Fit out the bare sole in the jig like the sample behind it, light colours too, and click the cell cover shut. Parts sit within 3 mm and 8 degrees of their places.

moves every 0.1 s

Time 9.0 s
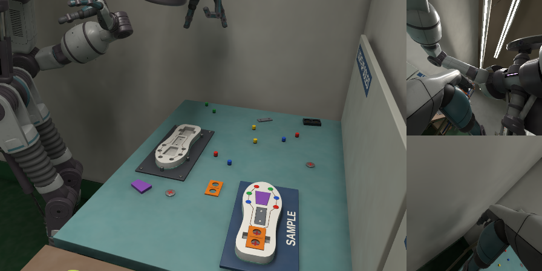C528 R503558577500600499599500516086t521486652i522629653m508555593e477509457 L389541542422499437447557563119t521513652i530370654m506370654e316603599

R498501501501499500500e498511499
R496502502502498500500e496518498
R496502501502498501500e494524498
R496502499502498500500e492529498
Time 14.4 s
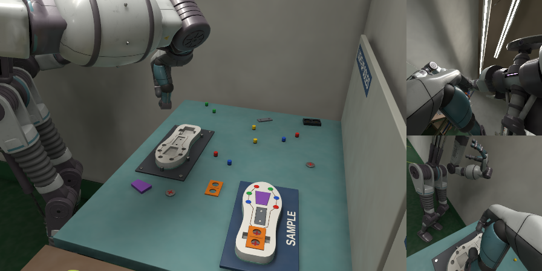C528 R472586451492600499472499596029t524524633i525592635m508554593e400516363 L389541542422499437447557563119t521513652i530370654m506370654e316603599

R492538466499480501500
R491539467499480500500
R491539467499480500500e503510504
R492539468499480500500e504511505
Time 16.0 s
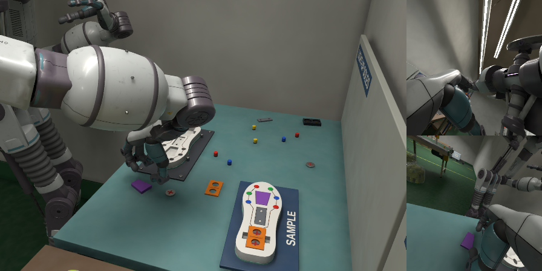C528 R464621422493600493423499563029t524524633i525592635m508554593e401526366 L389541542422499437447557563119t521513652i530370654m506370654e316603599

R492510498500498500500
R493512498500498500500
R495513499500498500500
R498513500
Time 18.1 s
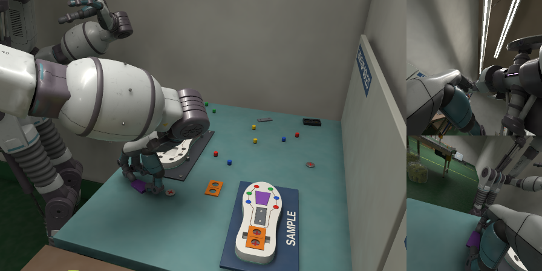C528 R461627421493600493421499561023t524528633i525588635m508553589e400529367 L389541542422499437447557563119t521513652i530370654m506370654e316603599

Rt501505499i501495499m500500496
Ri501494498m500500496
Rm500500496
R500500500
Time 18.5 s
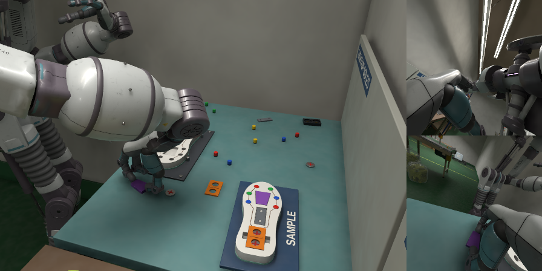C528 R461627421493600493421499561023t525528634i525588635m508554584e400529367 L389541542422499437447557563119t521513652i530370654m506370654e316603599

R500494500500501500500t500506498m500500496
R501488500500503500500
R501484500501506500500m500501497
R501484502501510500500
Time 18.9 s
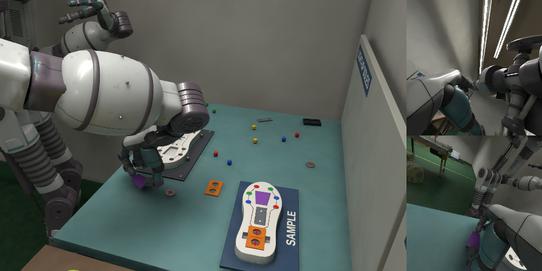C528 R461622422493600494425499566023t524528634i525588635m508554580e399526365 L389541542422499437448557563119t521513652i530370654m506370654e316603599

R501483504501513500500
R503482506502515500500m500501499
R505484509502516500500
R507486512502517500500
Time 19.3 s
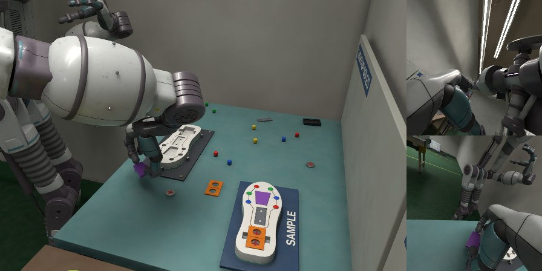C528 R463616424492600497438498579024t524528634i525588635m508555579e397520363 L389541542422499437448557563119t521513652i530370654m506370654e316603599

R508489515502518500500
R508492516502518500500
R508495518502517500500
R509497519503517499500
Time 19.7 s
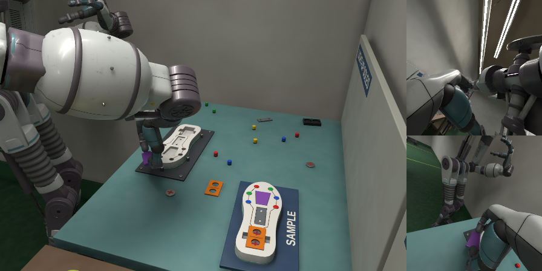C528 R467612432492600501463496593024t524528634i525588635m508556579e395517361 L389541542422499437447557563119t521513652i530370654m506370654e316603599

R510499519503517499500
R510501518502517499500
R509502518502517499500e498495498
R509503518502517499500e498494498
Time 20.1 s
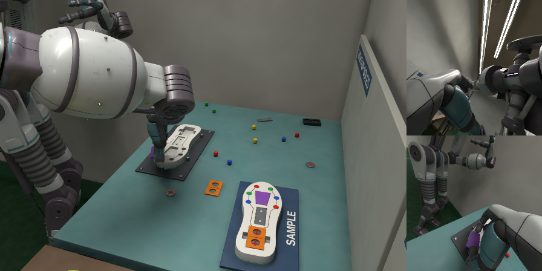C528 R471613440494600505487494599024t524528634i525588635m508556579e394516361 L389541542422499437447557563119t521513652i530370654m506370654e316603599

R509504518502517499500
R508505518501517498500
R507507517501517498500
R507507516501516498500
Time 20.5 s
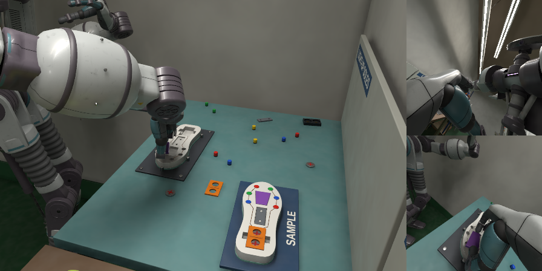C528 R475615447497600507511493599024t524528634i525588635m508556579e393516361 L389541542422499437448557563119t521513652i530370654m506370654e316603599

R507507514501514498500
R506508512501512499500
R504507509501509499500
R502505507501506499500
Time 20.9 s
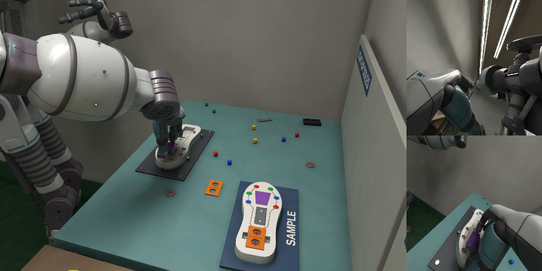C528 R477618452499600509526492596024t524528634i525588635m508556579e393517361 L389541542422499437447557563119t521513652i530370654m506370654e316603599

hold
R500501501
hold
hold
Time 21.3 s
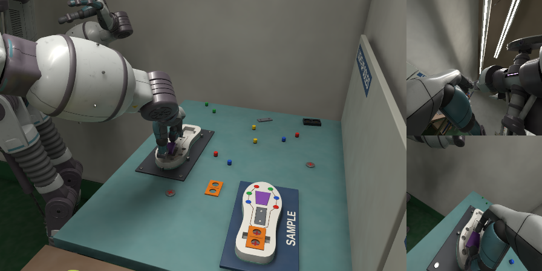C528 R477618452500600509527491596024t524528634i525588635m508556579e393517361 L389541542422499437448557563119t521513652i530370654m506370654e316603599

R504501503500501500500
R507502505500502500500
R505503504
hold
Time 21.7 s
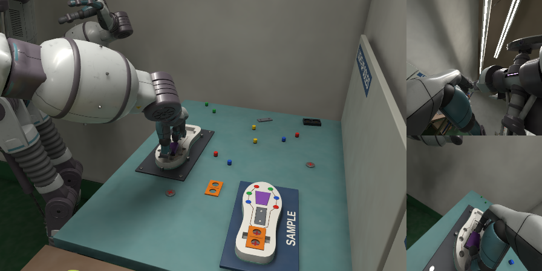C528 R479619454500600509529491595024t524528634i525588635m508556579e394520362 L389541542422499437447557563119t521513652i530370654m506370654e316603599

R500502500
R500502500
R499502499
R498501499
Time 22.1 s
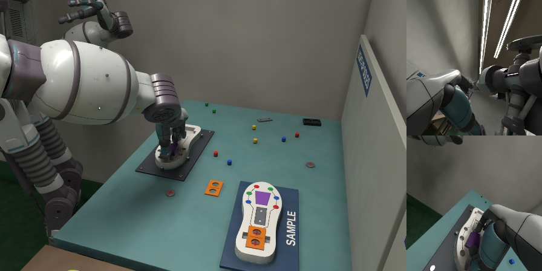C528 R479620453500600509529491595024t524528634i525588635m508556579e394520362 L389541542422499437448557563119t521513652i530370654m506370654e316603599

R498500499
R498500499
R499501499
R499503500
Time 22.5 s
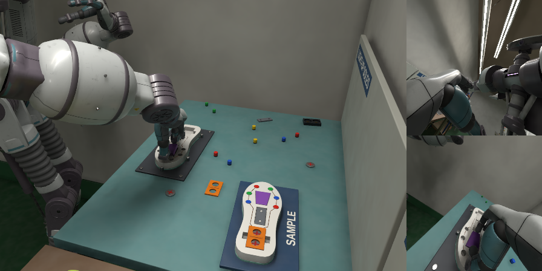C528 R478620453500600509529491595024t524528634i525588635m508556579e393519362 L389541542422499437448557563119t521513652i530370654m506370654e316603599

R500503500
R500502500
R500501500
hold
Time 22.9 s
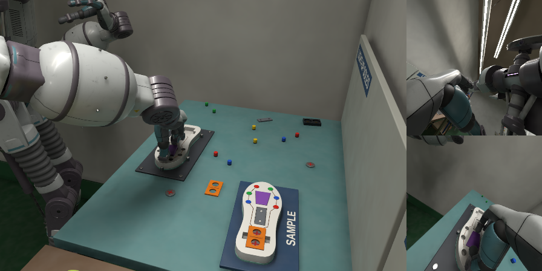C528 R478621453500600509529491595024t524528633i525588635m508556579e393520362 L389541542422499437447557563119t521513652i530370654m506370654e316603599

hold
Rt500503499i500497500
Rt501500500i500499500
Rt500499500i500501500
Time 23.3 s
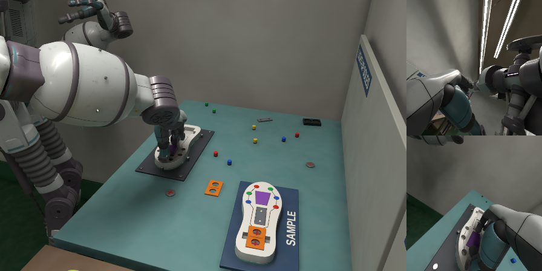C528 R478621453500600509529491595024t525528634i525588635m508556579e393520362 L389541542422499437447557563119t521513652i530370654m506370654e316603599

hold
Rt500498500i500502500
Rt500497500i500503500m500499504
Rm500499505
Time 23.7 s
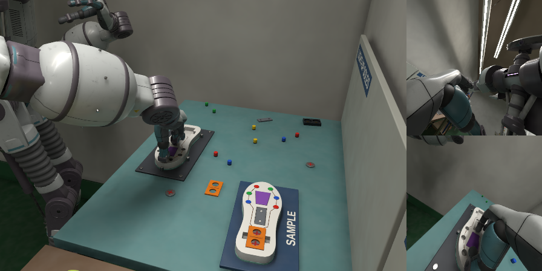C528 R478621453500600509529491595027t525525633i525590635m508555581e393520362 L389541542422499437448557563119t521513652i530370654m506370654e316603599

hold
hold
hold
R501496500
R501489500500501500500
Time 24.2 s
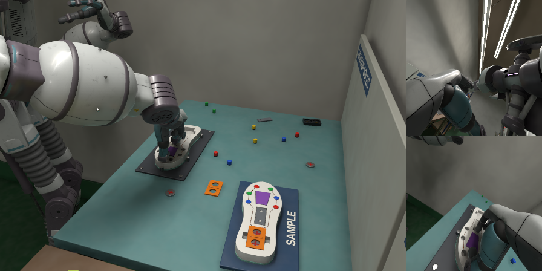C528 R478620453500600509529491595028t525524633i525591635m508555584e393520362 L389541542422499437447557563119t521513652i530370654m506370654e316603599

R507483499500503500500t500504500i500496500m500500509
R517481498500505501500t499505500i500495500
R530484497500508501500i500495500
R542490496500510501500t500502500i500499500
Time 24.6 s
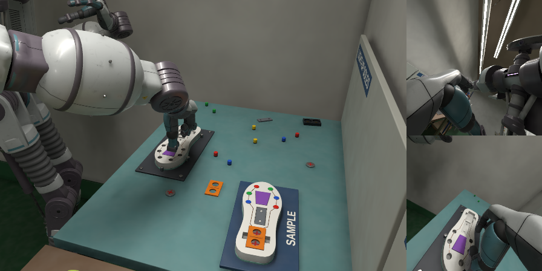C528 R487613452500600509538492592021t524529633i525586635m508554593e395518362 L389541542422499437448557563119t521513652i530370654m506370654e316603599

R551496496500512501500t500501499i500498499m500500499
R556498495499513501500t500499500i500499500m500500501
R557499495499513501500t501500500i500500501
R558499494499513501500t500501500i500498500m500499500e526521519
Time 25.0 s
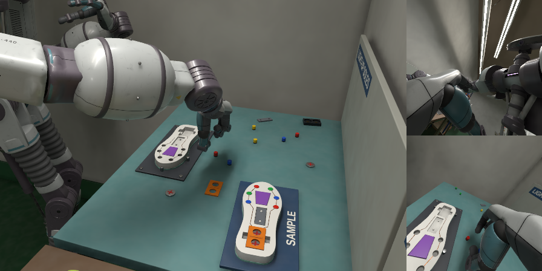C528 R509612450499600509554493584021t524529633i525586635m508554593e403529368 L389541542422499437448557563119t521513652i530370654m506370654e316603599

R558500494499513500500t500501500i500499500m500500499
R558500494499513500500t500501500i500500499m500500499
R557500495499513500500t500501500i500501500m500501500
R557500495499514500500m500500501
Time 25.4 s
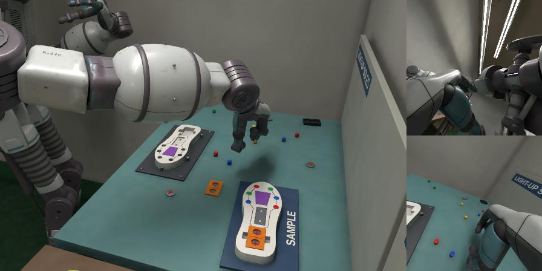C528 R533612447498600509568495573019t524530633i525585635m508555592e415537378 L389541542422499437448557563119t521513652i530370654m506370654e316603599

R558501495499514500500
R558502495499514500500
R557504495499513500500e535507532
R555508494499513500500
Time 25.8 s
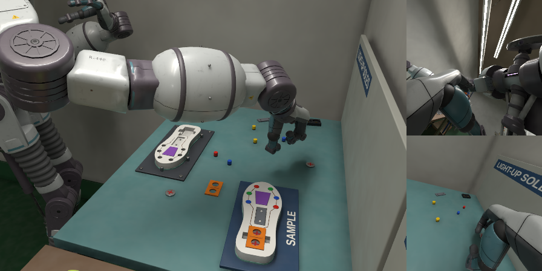C528 R557613445498600509581496559019t524531633i525586635m508554593e429542391 L389541542422499437448557563119t521513652i530370654m506370654e316603599

R550512495499512500500
R542516496499510500500
R532516497499508500500
R522514497499506499500
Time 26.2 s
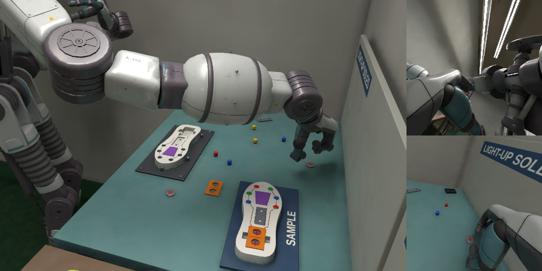C528 R572619443497600509588498547019t524531633i525586635m508554593e442545405 L389541542422499437448557563119t521513652i530370654m506370654e316603599

R512509498499504499500
R505504498
hold
hold
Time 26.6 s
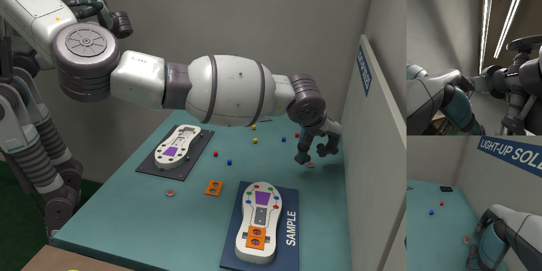C528 R575621443498600509589497545019t524531633i525586635m508554593e444545409 L389541542422499437448557563119t521513652i530370654m506370654e316603599

hold
hold
R500503504
R500505507
R500509510
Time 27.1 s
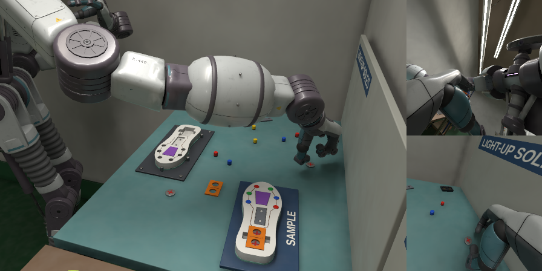C528 R575622444499600509589497545019t524531633i525586635m508554593e444546409 L389541542422499437447557563119t521513652i530370654m506370654e316603599

R501512509
R501514507
R501513503
R500510500
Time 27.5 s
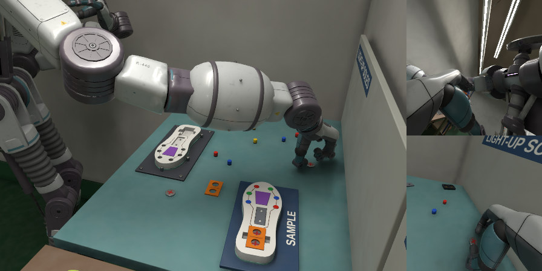C528 R575627447499600509589497545019t524531633i525586635m508554593e445548413 L389541542422499437448557563119t521513652i530370654m506370654e316603599

R499507500
R500503500
hold
hold
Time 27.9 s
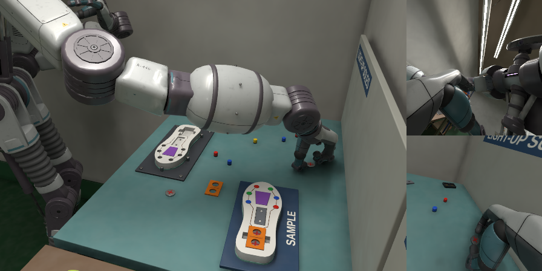C528 R575629447499600509589497545019t524531633i525586635m508554593e445549413 L389541542422499437448557563119t521513652i530370654m506370654e316603599

hold
R500501500
hold
R500502500
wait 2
R500500500
R501499499t500502500i500497499m500500498
R501498499t500505499i500495499m500499496
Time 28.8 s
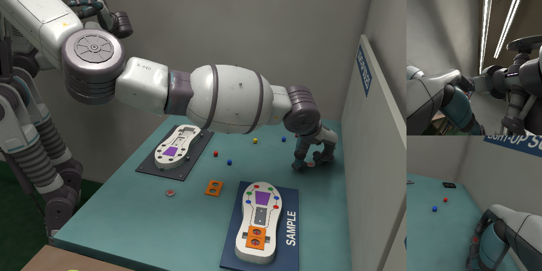C528 R575629447498600508589497545018t524531633i525585635m508554593e445549414 L389541542422499437447557563119t521513652i530370654m506370654e316603599

Rt500505499i501495499
Rt500505499i500496499m500500496
Rt500498501i500500501m500501503
Rt500500501i500498501
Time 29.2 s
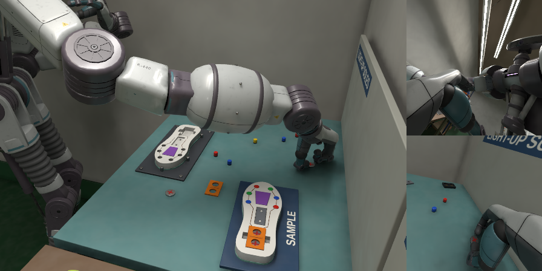C528 R575628447499600509589497545010t524536632i526580634m508554589e445549413 L389541542422499437448557563119t521513652i530370654m506370654e316603599

Rt500501501i500497501
Rt500503500i501496500
Rt500504500i501495500
Rt500504500i501496500
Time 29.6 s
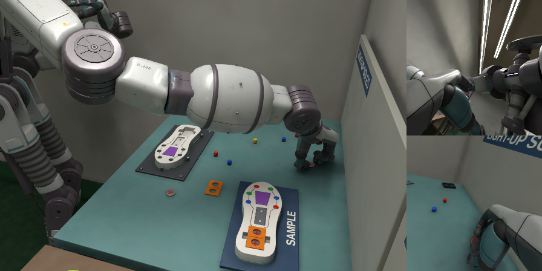C528 R575628447499600509589497545008t524538633i527576635m508554593e445549413 L389541542422499437448557563119t521513652i530370654m506370654e316603599

Ri500496500
Rt500499499i500499499
Rt500501498i500497498m500500497
Rt501504497i501495497m500499496
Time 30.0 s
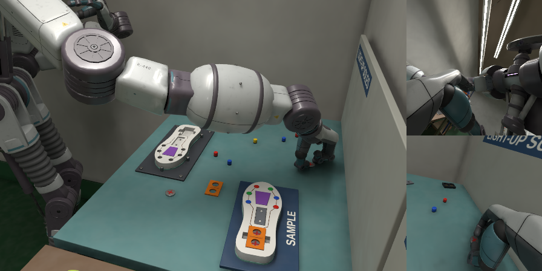C528 R575629447499600509589497545007t524537633i527575635m508554592e445549413 L389541542422499437447557563119t521513652i530370654m506370654e316603599

Ri501496498
Rt501506498i501495498m500500496
Rm500500496
Rm500500496
